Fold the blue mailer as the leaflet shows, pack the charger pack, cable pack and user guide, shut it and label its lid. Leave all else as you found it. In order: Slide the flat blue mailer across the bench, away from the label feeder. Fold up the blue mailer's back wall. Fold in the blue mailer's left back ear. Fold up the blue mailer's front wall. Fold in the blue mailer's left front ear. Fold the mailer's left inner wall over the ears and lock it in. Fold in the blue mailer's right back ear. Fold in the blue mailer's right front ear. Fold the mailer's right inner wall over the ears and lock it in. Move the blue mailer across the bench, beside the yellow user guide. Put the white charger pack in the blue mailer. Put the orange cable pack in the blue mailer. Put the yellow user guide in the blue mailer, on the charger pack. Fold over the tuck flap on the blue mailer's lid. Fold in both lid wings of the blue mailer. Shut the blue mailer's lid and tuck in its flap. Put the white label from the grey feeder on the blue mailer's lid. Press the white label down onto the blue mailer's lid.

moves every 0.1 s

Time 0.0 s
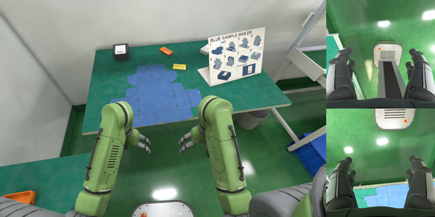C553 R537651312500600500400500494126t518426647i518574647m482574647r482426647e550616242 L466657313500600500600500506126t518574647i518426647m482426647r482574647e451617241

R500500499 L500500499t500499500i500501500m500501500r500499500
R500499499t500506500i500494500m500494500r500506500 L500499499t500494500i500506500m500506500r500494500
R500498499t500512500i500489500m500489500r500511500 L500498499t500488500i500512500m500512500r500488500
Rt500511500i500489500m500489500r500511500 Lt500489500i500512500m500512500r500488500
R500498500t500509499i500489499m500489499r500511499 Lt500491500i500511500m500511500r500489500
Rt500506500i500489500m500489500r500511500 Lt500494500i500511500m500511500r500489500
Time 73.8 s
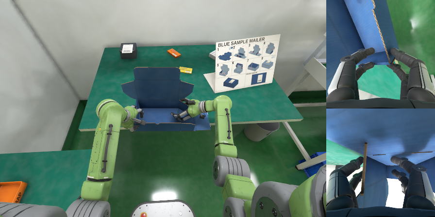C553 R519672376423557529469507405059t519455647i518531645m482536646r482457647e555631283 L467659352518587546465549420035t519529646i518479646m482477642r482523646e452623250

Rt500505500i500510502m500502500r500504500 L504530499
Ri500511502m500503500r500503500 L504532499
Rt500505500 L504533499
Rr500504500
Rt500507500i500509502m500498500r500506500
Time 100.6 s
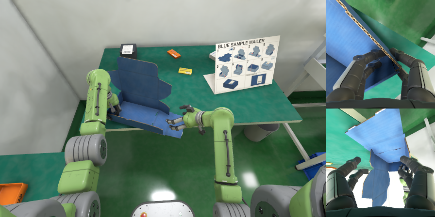C553 R517655353444568547432494427090t519447647i518553647m482552646r482447646e550633248 L433671367501600500413500451003t519527645i518508638m482496645r482525645e444611291

R503475505479514498500 L505499497500498501500
R499478507479514498500 L513499491500495501500t499489497i501511493m501522487r501476492
R493483507479514498500 L520498487500492500500t499486496i501514490m501525484r501473490
R486488507479515498500 L523499484500491500500t499491498i501509494m501519489r501480493
R479493508479515498500 L524499485500492500500t499492498i501509494m501519489r501480493
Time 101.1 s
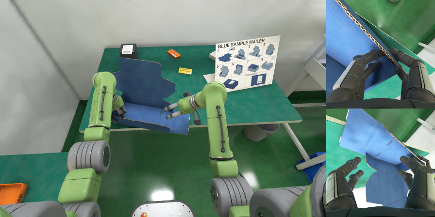C553 R514647356457585531416474453090t519447647i518553647m482552646r482447646e548622263 L441670362500600500419500442003t519526645i518508639m482496645r482524645e447612286

R474497510479515498500 L524500485500492500500i501509493m501519489r501480493
R470499511479514498500 L523499486500492499500t499490497i501511492m501520488r501478492
R467501512479514498500 L523500485500491500500t499492497i501510493m501519489r501480493
R464504513482513498500 L524500486500491500500i501510493m501519489r501480493
R462508514486511499500 L524500486500492500500i501510493m501519489r501480493
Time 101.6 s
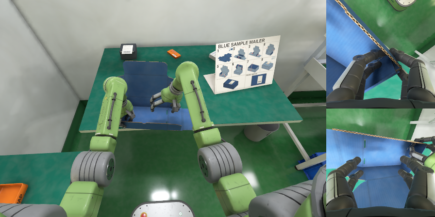C553 R500648361465593510407467483090t519447647i518553647m482552646r482447646e540610282 L452670356499600500428500431003t519527645i518508638m482496645r482524645e452614278

R461512515491507500500 L524499486500492499500t499490497i501511492m501520488r501479492
R462516516496503500500 L525499485500492499500i501511492m501520488r501478492e507503490
R462518516499501500500 L525499485500492500500t499488497i501514490m501523487r501475491e507502491
R462519516e488500513 L525499486499492500500t499485496i501516488m501526484r501472489e507502492
R470513513e484494515 L520499489499494500500t499484495i501518486m501527483r501471488e505498495
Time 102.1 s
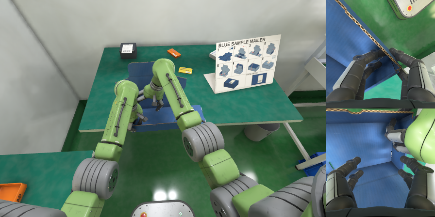C553 R478655370466594503406467492090t519447647i518553647m482552646r482447646e529604296 L466669348500600500439500421003t520526645i518507638m482497645r482524645e456613272

R485508506 Lt498487496i501515489m501524486r502474490e503499498
L503499498500499499500t498490497i501513491m502520489r502477492
Lt498492497i501511492m502517490r502480493
Li501511492m502518490r502480493
Li501511492m502518490r502480493
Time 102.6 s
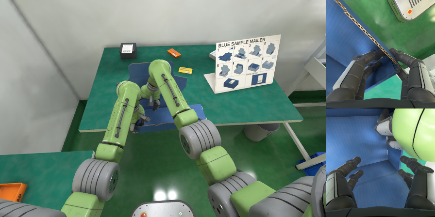C553 R476656371466594504406466492090t519447647i518553647m482552646r482447646e527603298 L468669348501600500441500419003t519527645i518507638m482496645r482524645e456613271

Lt499489497i501514490m502521488r502477492
R502501499 Lt499486496i501516488m502524486r502474490
Lt499484495i501518485m502526483r502471488
Li501518485m502526483r502471488
Lt499491498i502512491m502519490r502479493
Lt498492498i502511492m502517491r502480494
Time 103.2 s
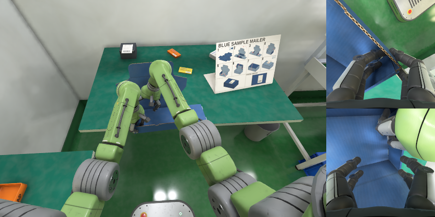C553 R476657371466594504406466492090t519447647i518553647m482552646r482447646e528604297 L468669348501600500441500420003t519526645i518507638m482497645r482524645e456613271

Li502512492m502517491r502480494
R497500499500498500500 Li502512491m502517490r502480493
R493501501500497501500 Lt499490497i502513490m502519489r502478492
R491502502501496501500 Lt499488496i502515488m502522487r502475490
R491502502501496500500 Lt499485495i502518486m502525485r502472489
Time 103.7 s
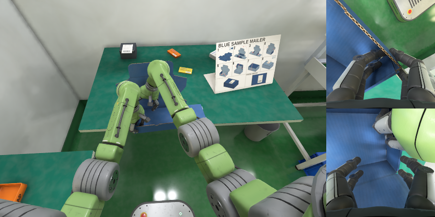C553 R474658372465594503407466488090t519447647i518553647m482552646r482447646e526603299 L468669348500600500441500419003t519526645i518507638m482496645r482524645e456613271

R493505501500496500500 Lt499487496i502516487m502523487r502474490
R496508501 Lt499492497i502512491m502517491r502480493
R500509500 Li502512491m502517491r502480493
R501508499501500500500 Li502512491m502517491r502480493
R501507499 Li502512491m502517491r502480493
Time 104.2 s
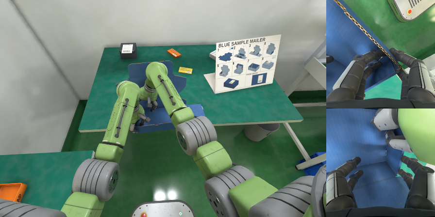C553 R472661373465594502407466485091t519447647i518554646m482552646r482447646e525603300 L468669348501600500441500419003t519527645i518508638m482496646r482524645e456613271

R500508498 Lt498489497i502514489m502520489r502477492
R501510498 Lt498486496i502517486m502523486r502474489
R501511498i500496501 Lt498484495i502519484m502526484r502471488
R501513498 Li502520484m502526484r502471488
R501515498i500493502 Li502520484m502526484r502471488
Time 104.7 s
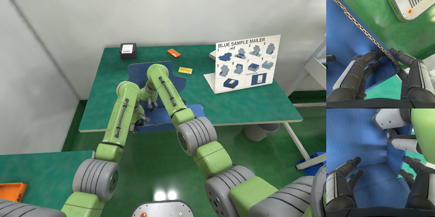C553 R472663373463593502408464484096t519447647i518560645m482556645r482447646e525605301 L467669348501600500441500419003t519526645i518507638m482497646r482524645e456613272

R501514497i500491502m500497501 Li502520484m502526484r502471488
Ri500487503m500495502 Li502520483m502526484r502471488
Ri500485503m500493503 Li502520483m502526484r502471488
Ri500483503m500492503 Li502520483m502526484r502471488
Ri500481503m500489503 Li502520483m502526484r502471488
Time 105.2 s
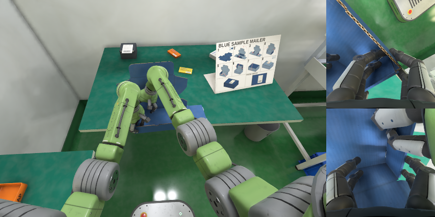C553 R471665373463593502408464485097t519447647i518560646m482560646r482447646e526605301 L468669348501600500441501420003t519526645i518508638m482496646r482523645e456613272

Ri500481502m500488502 L500498499500500501500i502520483m502525485r502472488
Ri500483501m500490501 Li502519483m502526484r502472488
Li502519483m502526484r502472488
R502497498m500493500 Li502519483m502527483r503473488
R501492498i500486500 Li502519483m502527483r503473488
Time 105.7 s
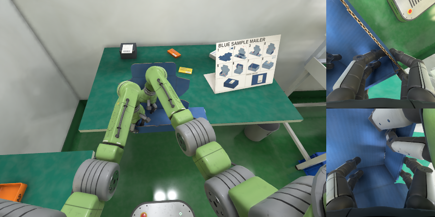C553 R471666373465594502407465485089t519447647i518552647m482551648r482447646e525605300 L468669348501600500440501420002t519526645i518508638m482495646r482523645e456613271

R501487499 Li502519483m502527483r503473488
R502485499i500489500m500498500 Li502519484m502527484r503473489
R503484499i500491499 Li502519483m502527484r503474489
R505485499i500492499m500501499 Li502520483m502527484r503474489
R509489500i500493499m500503499 Li502520483m502527484r503474489
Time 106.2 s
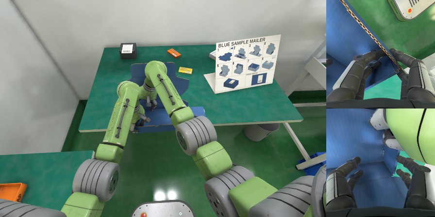C553 R472659372466594502407466485080t519447647i518543647m482548647r482447646e525603300 L468669348500600500440500420003t519527645i518508638m482495646r482523645e456613271

R510494500i500502500m500505499 Li502519483m502527483r503473488
R508497500i500509500 Li502519484m502527484r503473489
Ri500510500 Li502519483m502526484r503473488
Li502519484m502526484r503473489
Ri500504500 Li502519484m502526484r503473489
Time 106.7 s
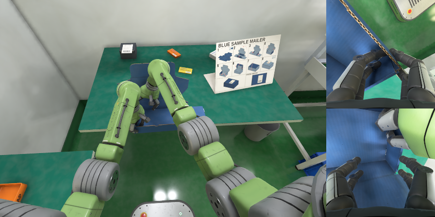C553 R474658373465594502407466485089t519447647i518552647m482552646r482447646e526603300 L468669348500600500440500420003t519527645i518508638m482495646r482523645e456613271

Li502519483m502526484r503473488
Li502519484m502527484r503473489
R500499499 Li502519484m502527484r503473489
R499498499 Li502519483m502526484r503473488
Li502519483m502526484r503473488
Li502520483m502526484r503472488
Li502520483m502526484r503473488
Li502520483m502526484r503473488
R501502499 Li502520483m502526484r503473488
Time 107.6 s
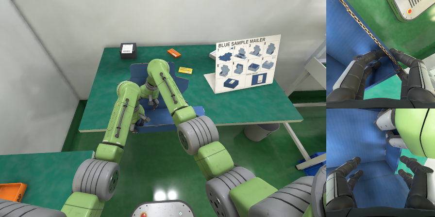C553 R474657373465594502407466485089t519447647i518553647m482552646r482447646e526602300 L468669348500600500440500420003t519527645i518508638m482495646r482523645e456613271

R501507499 Li502520483m502526484r503473488
R501510499 Li502520483m502526484r503473488
R500509499 Li502520483m502526484r503473488
R500507499500500501500 Li502520483m502526484r503473488
R500508499 Lt499487496i502517486m503524486r503476491
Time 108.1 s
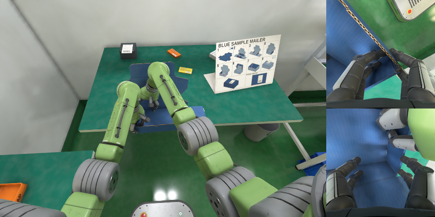C553 R474661373465594502407466485090t519447647i518553646m482552646r482447646e526604300 L468669348500600500441500420003t519527645i518508638m482495646r482523645e456613271

R501510499 Lt499491497i502514489m503520489r503480493
R500512499 Lt499488496i502516487m503523487r503477491
R500513498 Lt499485495i502519484m503526484r503473488
R500515498i500494502 Lt499484494i502519483m502527483r503471487
R500515498i500492503 Li502519484m503526483r503471487
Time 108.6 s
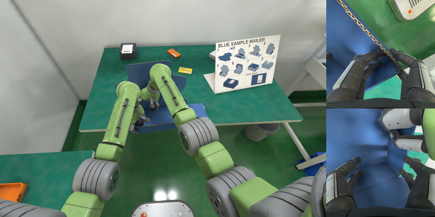C553 R474663374461592502409462484097t519447647i518560645m482556646r482447646e527605301 L467669348501600500441500419003t519527645i518508637m482496646r482524646e456613272

R500514498i500489503m500496501 Li502519485m503526484r503471488
Ri500487503m500494501 Lt499484495i502519485m503526484r503471487
Ri500485504m500493502 Li502519485m503526484r503471487
Ri500484504m500492502 Li502519485m503526484r503471487
Ri500482504m500491502 Li502519485m503526484r503471487
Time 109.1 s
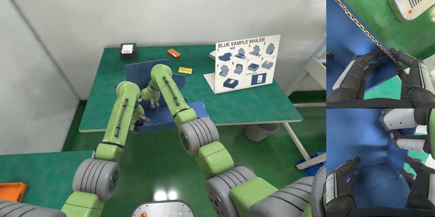C553 R473663374460592501410461483097t519447647i518560645m482557646r482447646e527605302 L467670348501600500441501419003t519527645i518508637m482496646r482524646e456613272

Ri500481504m500490502 Li502518486m503526484r503471487
R501514498i500480503m500490501 L500498499i502518486m503526484r503471487
R501517498i500479503m500490501 L500500499i502518486m503526484r503471487
R501520498i500478503m500490501 L501502499i502518485m503526483r503470486
R502522498i500477503m500489501 L501503500i502518485m503526483r503470486
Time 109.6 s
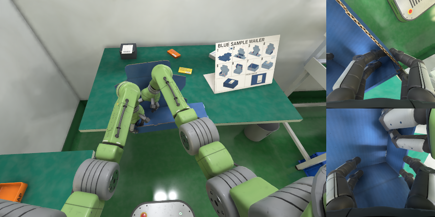C553 R473663375459591502410459483096t519447647i518559645m482556646r482447646e527606302 L467670349501600500441501420003t519527645i518508637m482496646r482524646e455614273

R502524498i500476503 L500505500i502518486m503526484r503471487
R502526498i500474503m500488501 L500507500i502518486m503526484r503471487
R501526498i500473503m500487501 L500508500i502518486m503526484r503471487
Ri500471503 Li502518486m503526484r503471487
Ri500470503m500486501 Li502518486m503526484r503471487
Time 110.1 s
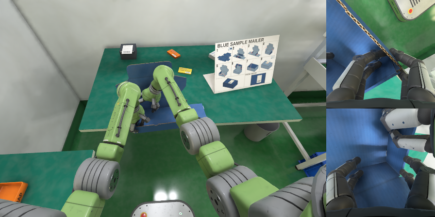C553 R473664375457590501411457483097t519447647i518560645m482556646r482447646e527606304 L467670350500600501441501420003t519527645i518508637m482496646r482524646e455614275

Ri500468502m500485501 Li502518486m503526484r503471487
Ri500467502 Li502518486m503526484r503471487
Ri500466502m500484501 Li502518486m503526484r503471487
Ri500465502m500484501 Li502518486m503526484r503471487
Ri500464502m500484501 L499505499t499492498i501510494m502514493r502485495
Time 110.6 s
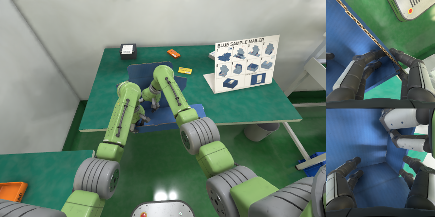C553 R473664375456590501411457483095t519447647i518558645m482555646r482447646e527606304 L467670350500600501441500420003t519526645i518508637m482496646r482524645e455614275

R500526498m500484501 L499501498t500501500i500501500m500501500r500500501
Ri500463501m500484501 L499499498i500499500m500499500r500501500
Ri500462501 L500499498t500502500i500499500m500499499r500502500
Ri500460501m500483501 Lt500502500i500499500m500500499r500502500
Lt500503500i500499499m500500499r500502500
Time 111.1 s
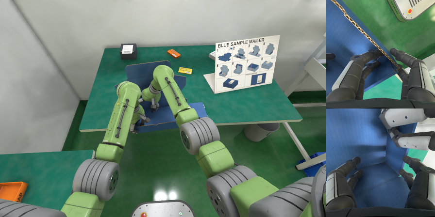C553 R473664375456590501411457483095t519447647i518559645m482555646r482447646e528606304 L467669349500600501441500419010t519529645i518503639m482492647r482527646e456613274

Ri500459500m500482501 Lt500509501i500483503m500488499r500509500
Lt499515501i500465506m500473499r500517500
Lt499519501i500449505m500464499r500522499
Li500465504m500473500r500514500
Ri500459499m500482500 Lt500506500i500483501m500486500r500504500
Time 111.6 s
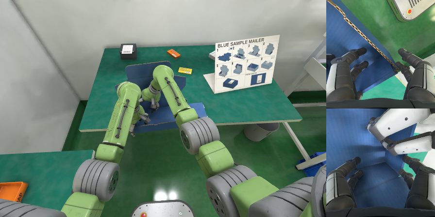C553 R473664375456590501411457483095t519447647i518558646m482554647r482447646e527606304 L467669349500600500441500420075t518549647i518457646m482459646r482547646e456614273

Ri500458499 Lt500499500r500497501
Lt500497500
Lt500496500r500497500
Rm500482501 L499501503t500496500
hold
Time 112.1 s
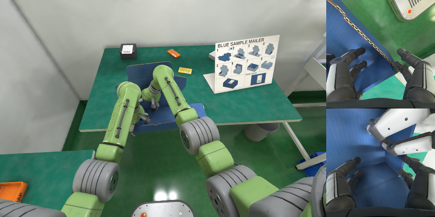C553 R473664375456590501411457483094t519447647i518557646m482553646r482447646e527606304 L467669349500600500441500420072t518545647i518457646m482457646r482543647e456613273

Lt500498500
L500501505500499500500
Ri500459498 L500501506500498500500
Ri500459498 L500501506500497500500
Ri500459498 L500501506
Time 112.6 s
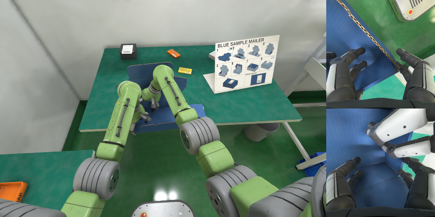C553 R473664376456590501411457483093t519447647i518556646m482551647r482447646e527606304 L468669350500600501443500418070t518543647i518457646m482457646r482543647e456613274

Rm500484500 L500501507499498500500
Rm500485500 L500501507499498500500
Rm500486500 L500501506500497500500
Ri500461499 L500500506
Rm500487501 L500500506500498499500
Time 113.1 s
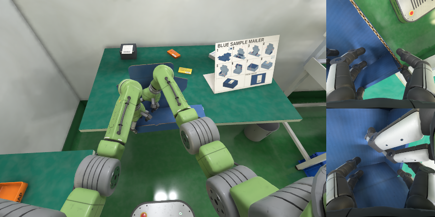C553 R473663376456590501411457483092t519447647i518555645m482550647r482447646e527606304 L468668351499600501446500416070t518543647i518457646m482457646r482543647e456612276

Rm500488501 L499499507
Rm500489501 L499498507499499500500
Ri500462499 L499498506
Rm500489501
Ri500462500m500490501
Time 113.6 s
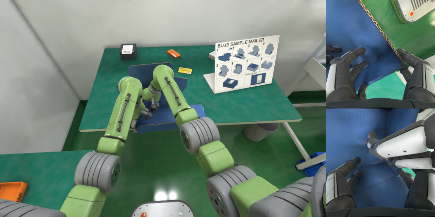C553 R473663376456590501411457483092t519447647i518555645m482551647r482447646e527606304 L468667353500600500447500415071t518544647i518457646m482457646r482543647e456611278

Lt500499500
Rm500490501
Rm500490501
hold
L499502503
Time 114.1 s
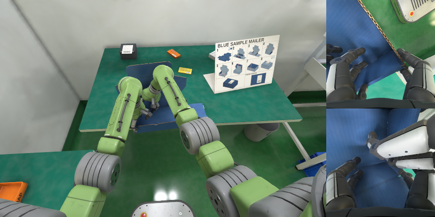C553 R473664375456590501411457483094t519447647i518557646m482553647r482447646e527606304 L468667353500600500447500415071t518544647i518457646m482457646r482543647e456611278

Lt500498500
Ri500459499m500489500 L499503505
L498504506
L498504506
hold
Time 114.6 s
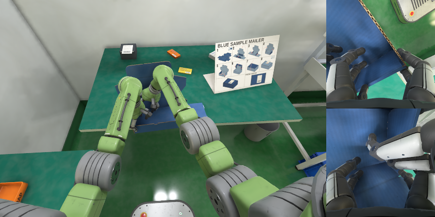C553 R473664376456590501411457483094t519447647i518558646m482553647r482447646e527606304 L468667354500600500447500415071t519544647i518457646m482457646r482543647e456611279

Ri500458498 Lt500497500
hold
Lt500496500
R503518498i500458498 L496493497503498498500
R502506498i500458498 L493480489507494495500t499496500
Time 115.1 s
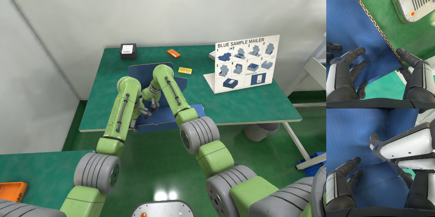C553 R473663375457590501411458484091t519447647i518554646m482550647r482447646e527606303 L467665352501600503449503414069t519542647i518457646m482457646r482543647e456611277

R501499498i500459498 L490469487510489494500
R501494499i500462497 L489466491511484495500t500501500
R502491500i500473498m500506500 L490465494511481496500t500502500
R501480502i500518502m500509500 L491466494510480497500
R513477499503497498500i500531502m500509499 L494476495506485498500
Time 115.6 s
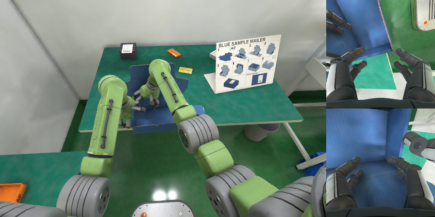C553 R475658374464593502408465485066t519447647i518528647m482549647r482447646e527602301 L463648347505597523477524406069t518542647i518457646m482457646r482543647e453609260

R528473498504491499500t500503500i500519501m500500499r500502500 L498489497t500501500
R533479499507484500500t500509500i500498499m500491500r500507500 Le500524509
R529488499509478500500t500514500i500494499m500488500r500513500 L501501500500500500500t500499500i500502500m500501500r500499500
R524496497510475500500t500514500i500495500m500488500r500513500 L506503507497497495500t500497500i500504500m500504500r500496500
R522497496510474501500t500510500i500496500m500489500r500512500 L514505517493492487500t500499500i500501500m500501500r500499500
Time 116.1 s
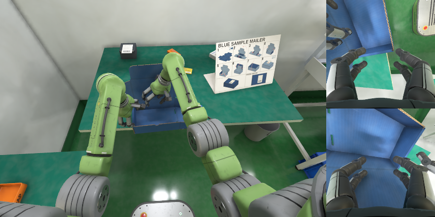C553 R488650373463593503419469450059t519462647i518536647m482539646r482459646e533603299 L464647349509597521484522404066t518541647i518459646m482459646r482541647e453608260

R521498496510474501500t500504500m500495500r500505500 L519506523490489481500t500497500i500505500m500505500r500495500
R521497497510474500500t500504500m500496500r500505500 L521506525489488480500t500499500i500500501m500501500r500499500
R521497497511474500500t500502500i500498500r500502500 L521507525489488480500
R521497496511474501500t500507499i500490499m500490499r500510499 L521509525490488480500m500499500r500501500
R521498496511475501500t500512497i500482496m500482496r500517497 L520521520492490483500
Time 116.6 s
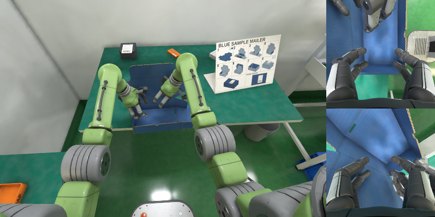C553 R499648372460592503451482415045t519469646i518529646m482530646r482468646e539607296 L475652362539592508509504401064t518540647i518459647m482461646r482539647e451602278

R522498496511475501500t500501500i500501500m500501500r500501500 L519536514495493488500
R526500495511475502500t500496501m500506501 L517549507498496493500
R530501495512475503500 L515554503
R538506494513479506500 L510543500
R546512494513485510500 L505524499501500500500
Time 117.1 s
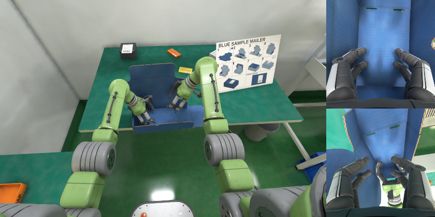C553 R512649371454589505487499401049t519467647i518532647m482532646r482468646e547612292 L482672365546588506514499401064t518540647i518459647m482460646r482540647e452610284

R552520493510495515500 L501511499
R554524493507505518500 L500508498
R554527493505511520500 L500511498
R553529494505513520500 L500513498m500499501
R543532504504511518500 L500514496499501500500
